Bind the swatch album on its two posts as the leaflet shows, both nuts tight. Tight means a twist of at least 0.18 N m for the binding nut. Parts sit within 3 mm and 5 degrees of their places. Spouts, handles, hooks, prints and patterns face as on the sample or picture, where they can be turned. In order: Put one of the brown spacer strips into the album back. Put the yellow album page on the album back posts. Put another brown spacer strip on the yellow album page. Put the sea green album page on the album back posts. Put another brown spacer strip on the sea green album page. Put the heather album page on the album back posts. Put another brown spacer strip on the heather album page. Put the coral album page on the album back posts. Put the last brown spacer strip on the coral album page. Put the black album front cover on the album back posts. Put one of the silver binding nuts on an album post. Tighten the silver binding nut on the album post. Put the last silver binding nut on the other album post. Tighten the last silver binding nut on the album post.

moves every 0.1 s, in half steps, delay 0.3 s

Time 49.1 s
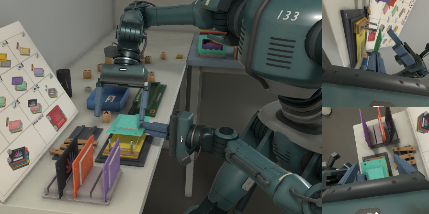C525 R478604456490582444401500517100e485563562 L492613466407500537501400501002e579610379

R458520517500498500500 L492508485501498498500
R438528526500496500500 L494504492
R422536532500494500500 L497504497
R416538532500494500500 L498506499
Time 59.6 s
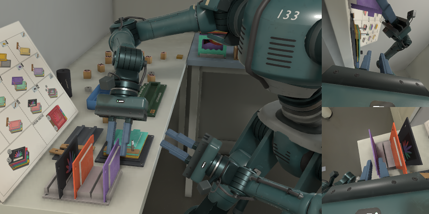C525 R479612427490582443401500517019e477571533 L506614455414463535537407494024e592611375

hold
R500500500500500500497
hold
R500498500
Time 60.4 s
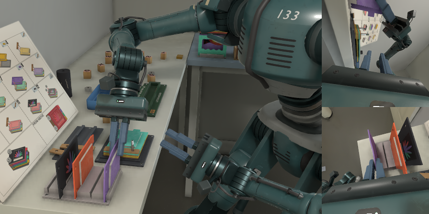C525 R479612427490582443401500517006e477571533 L506614455414463535537407494024e592611375

R500422500
R502416501
R501424502501500498500
R502440507499500496500
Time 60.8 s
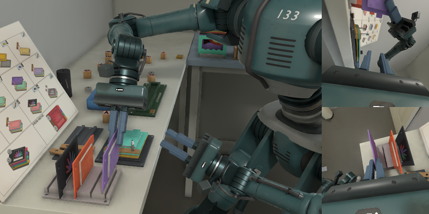C525 R479603427490581443401500517006e476567533 L506614455414463535537407494024e592611375

R503462518498500487500
R506484529495500480500
R509500542496500472500
R511504549495500465500
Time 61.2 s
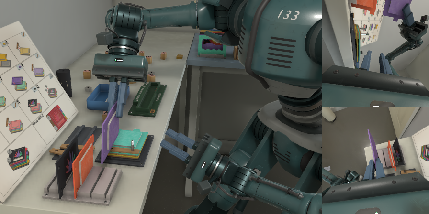C525 R479587428492582443401501517006e474560532 L506614455414463535537407494024e592611375

R512506551494500463500
R514506554494500463500 L498498499499500502500
R514506554494500463500 L498490499500500506500
R512504553494500463500 L496482499502500509500
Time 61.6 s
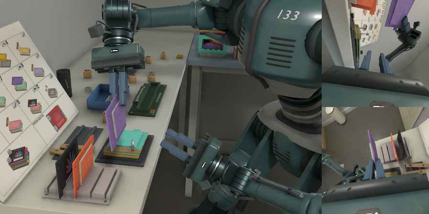C525 R481586436508580440404521516006e477562542 L506614455414463535537407494024e592611375

R512504553494500463500 L495476496502500513500
R512504553494500463500 L493468496501500519500
R512504551495500465500 L493464496502502521500
R511502549495498467500 L491464495503502520500
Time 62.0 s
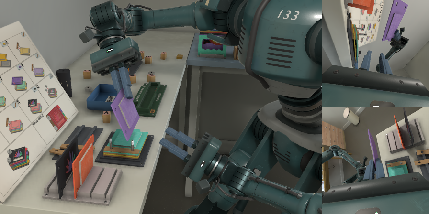C525 R484587448529572436413548514006e482566554 L506612455415460535540409493024e591611375

R509502540496498472500 L493466496503500520500
R506500531498500479500 L493464496503500520500
R503500518499500487500 L495472496504500516500
R500500506499500496500 L497480497503500511500
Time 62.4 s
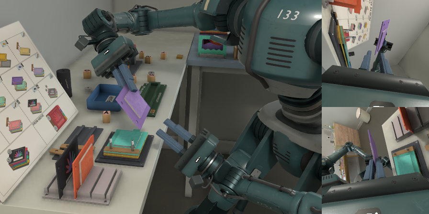C525 R486587459546559434429569511006e488568565 L504605454422448535553415492024e587610375

L497488497500500506500
L498494499499500504500
hold
hold
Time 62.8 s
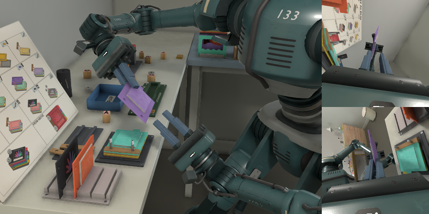C525 R487587463552553433436576510006e490568568 L503599453429438533562423490024e584609376

hold
L494502500502500501491
L489502503505502504500
L481500507506502508500
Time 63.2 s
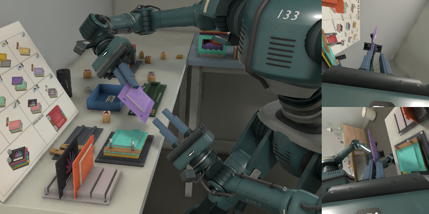C525 R487587463552553433436576510006e490568568 L503598453430437533564424490024e584609376

L474500509507500510500
L473494509506500508500
L477488508505500504500
R502500501 L486488506
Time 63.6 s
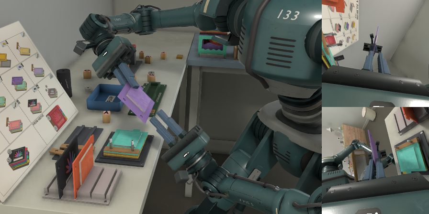C525 R487587463552553433436576510006e490568568 L500598454433433532567427487015e581610378

L490492506
Le490494497
hold
L500500500
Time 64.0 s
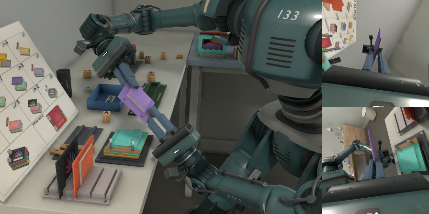C525 R487587463552553433436576510006e490568568 L496596455435430529569429485015e576611383

L500500500500500500485
hold
hold
hold
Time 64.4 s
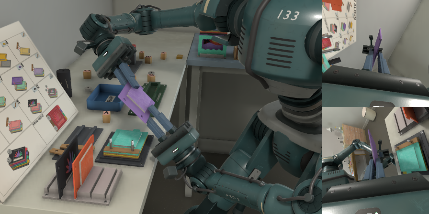C525 R487587463552553433436576510006e490568568 L495596456434430529569429485015e575610382

R502500499500500500517
hold
hold
hold
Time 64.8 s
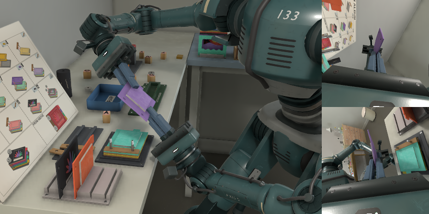C525 R487587463552553433436576511006e490568568 L496596455435430529569429485002e575610382

R498500501
R493494509 L505506497
R487486517 L512512495
R478480527 L517518492
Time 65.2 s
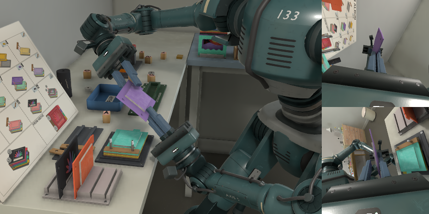C525 R487587463552553433436576511023e490568568 L495596456434430529569429485002e575610382

R475480530501500504500 L519520493499500498500
R481492517501500511500 L511518497498500493500
R489506501501498517500 L503514505497500489500
R494518490504498522500e495492496 L492512512495500480500
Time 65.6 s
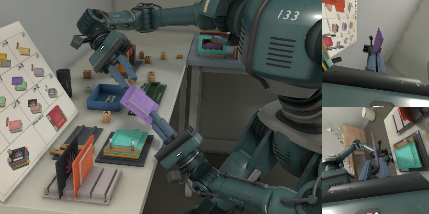C525 R484584468551553433436576511023e491567570 L498599454434431529568429485002e577611382

R496526484504500528500 L487512517496500472500
R495528482506500531500 L484514518493500467500
R495526482506500531500 L484518520491500464500
R495526482506500531500 L486520521491500464500
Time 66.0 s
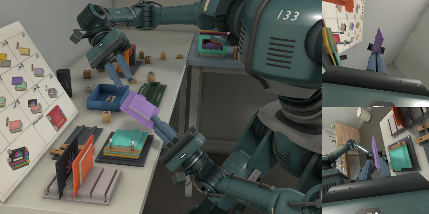C525 R481586468544561434426566512023e491565570 L498602456427440531560421487002e580611380

R496528484506500531500 L486518521493500465500e512506503
R496528484504500530500 L486516521493500465500e509506507
R494526484504500530540 L488516521493500465500e504506509
R495526482506500529540 L488516521493500467500
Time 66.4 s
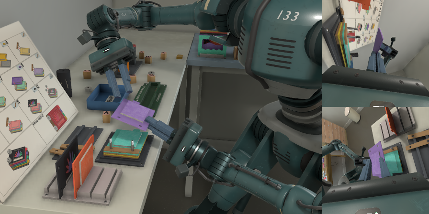C525 R480592464528572437413546514023e490564569 L494606460414463534537407492002e584613380

R495524482506502531540 L488516520492500469500
R494524484504500530540 L492516514495500474500
R496522486504500528540 L495516509497500482500
R496520486506500524540 L497516503496500491500
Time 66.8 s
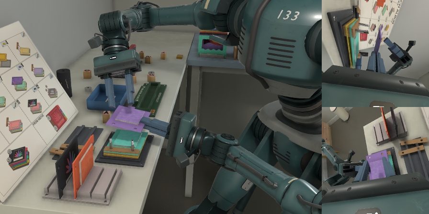C525 R479598460511579440404525516043e488565566 L491609465408488536512401497002e584614382

R498516487504500522534 L498516501499500496500
R498510493502500513500 L500512500
R499506498500500506500 L500506500
hold
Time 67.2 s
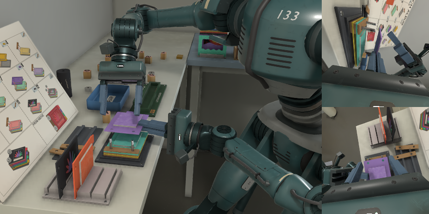C525 R478602457494582443401505516079e486566563 L490613467407500537501400500002e580612382

hold
hold
R500500500 L499502496
R498502499 L499502489
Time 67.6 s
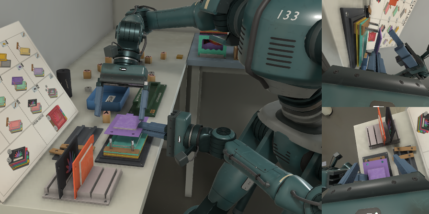C525 R478604456491582443401500516100e486567562 L490614467407500537500400500002e581613382

R489504501 L499504483498498499500
R478510504 L498502479498496499500
R455520506500498500500 L497502482
R435530509500496500500 L498502491
R418536510502494501500 L499504498
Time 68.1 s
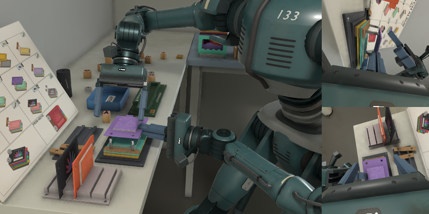C525 R477604456491582443401500516100e486567562 L490614465407500536500400500002e581612381

R413538513 L500508500
R424534512499496502500 L500512500501498498500
R440526508 L500514500499498496500
R463514504500498500500 L500516500498500491500
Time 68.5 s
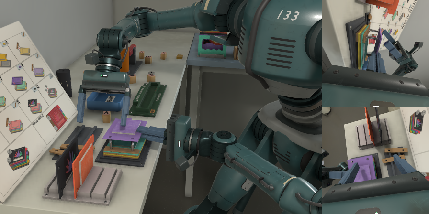C525 R464610458492582443401500514100e486569562 L490615463406500535500400501002e582612380

R483506501 L500520500497500489500
L501516498498500491500
R498500501 L500510500500500494500
L500506500499500496500
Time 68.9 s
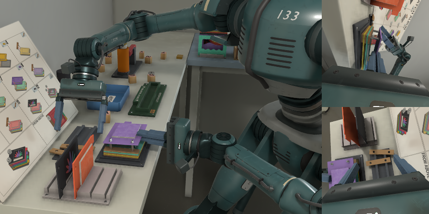C525 R451616459494582443401500511100e485571560 L490618463406504535496400501002e582612380

hold
hold
L500498500500500500510
L500498500500500500507
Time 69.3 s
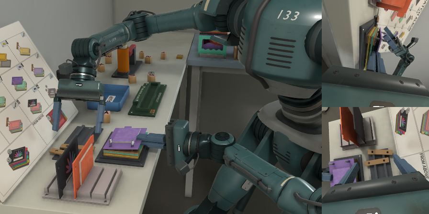C525 R450616459493582443401500511100e485571559 L490620462407509534491400502002e581611380

hold
hold
hold
R501504498 L504502501
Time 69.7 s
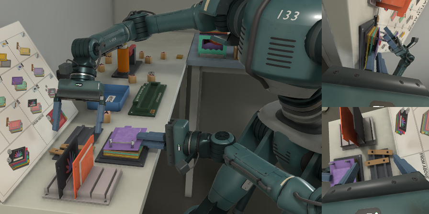C525 R450616459493582443401500511100e485571559 L490620463407509535491400502008e581611379

R502510494500502500500 L512502503
R501520490500504500500 L523500508
R501528490499504502500 L531500515
R500530492 L529498515
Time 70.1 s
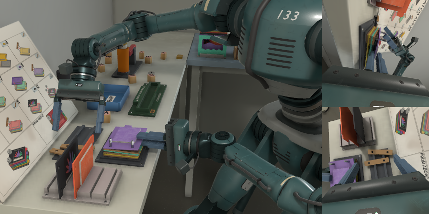C525 R450616459493582443401500511100e485571559 L490620463407509534491400502008e581611379

R500528494500502500500 L524496509501500502516
R499524496 L518496501502502507500
R500522500 L514496494501502513500
R500514500 L515492485503502520500
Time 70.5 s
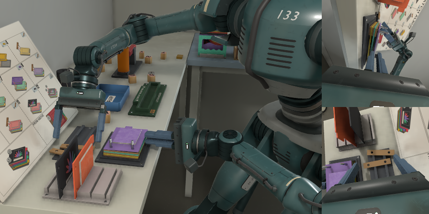C525 R450621457491582443401499514100e485573558 L496620465407509534491400502008e584613380

R500508500500500500487 L519488478505502526500
R500504500 L520488473505502533500
L522486473505502535500
L522486473505502535500
